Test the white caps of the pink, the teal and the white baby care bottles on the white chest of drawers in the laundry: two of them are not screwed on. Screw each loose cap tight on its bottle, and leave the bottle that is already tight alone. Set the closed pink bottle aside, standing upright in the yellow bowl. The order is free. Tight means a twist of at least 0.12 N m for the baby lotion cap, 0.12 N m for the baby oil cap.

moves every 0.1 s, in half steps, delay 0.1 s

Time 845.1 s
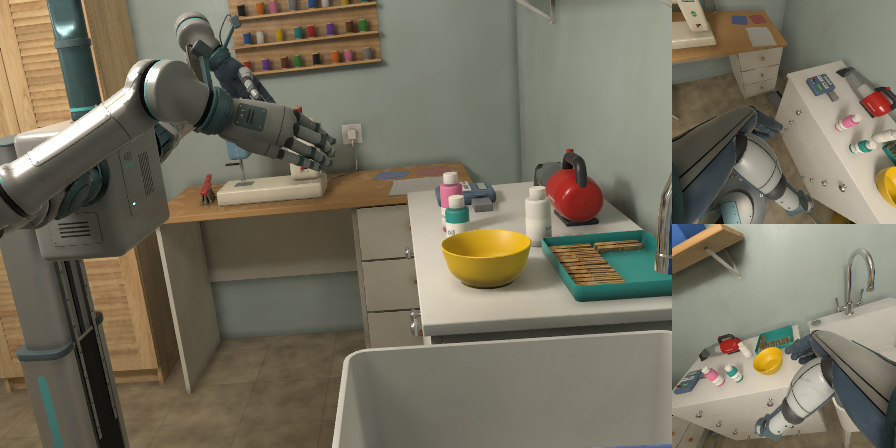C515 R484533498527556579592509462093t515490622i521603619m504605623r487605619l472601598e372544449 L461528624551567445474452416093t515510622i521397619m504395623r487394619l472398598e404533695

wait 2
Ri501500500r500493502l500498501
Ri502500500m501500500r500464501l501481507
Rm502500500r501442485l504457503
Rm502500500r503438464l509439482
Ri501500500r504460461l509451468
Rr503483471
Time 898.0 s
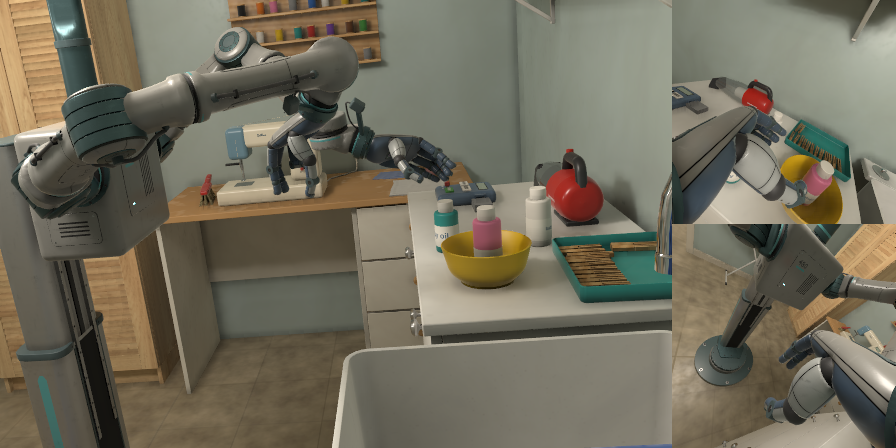C515 R479555520500600500428500569054t515513622i524582623m506582623r491531578l482532570e424515470 L542561556554554436423501436071t515495622i522409622m504410623r488409620l472409604e450499631

hold
hold
hold
hold
hold
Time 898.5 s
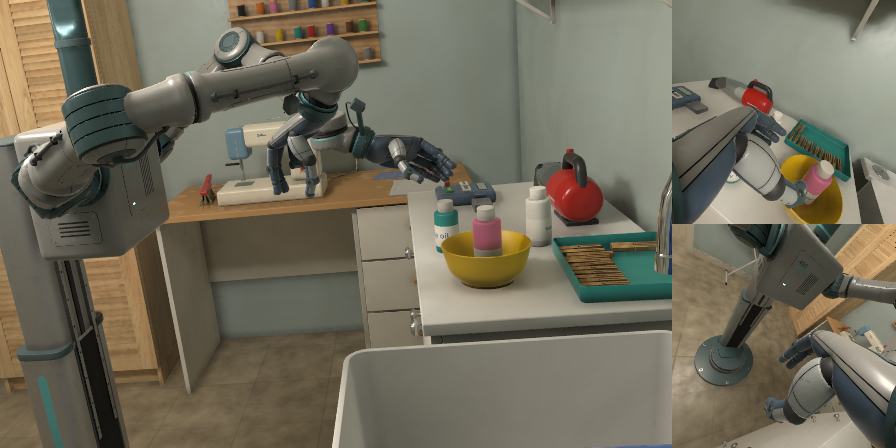C515 R479555520500600500428500569054t515513622i524582623m506582623r491531578l482532570e424515470 L542561556554554436423501436071t515495622i522409622m504410623r488409620l472409604e450499631

hold
hold
hold
hold
hold
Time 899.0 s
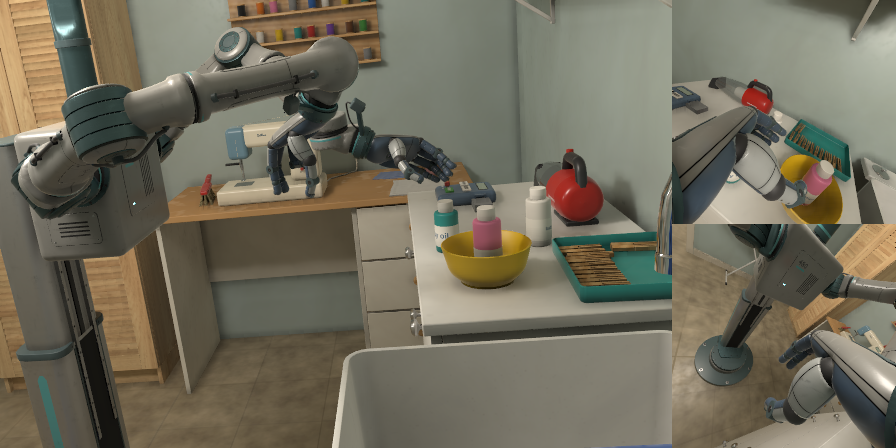C515 R479555520500600500428500569054t515513622i524582623m506582623r491531578l482532570e424515470 L542561556554554436423501436071t515495622i522409622m504410623r488409620l472409604e450499631

done
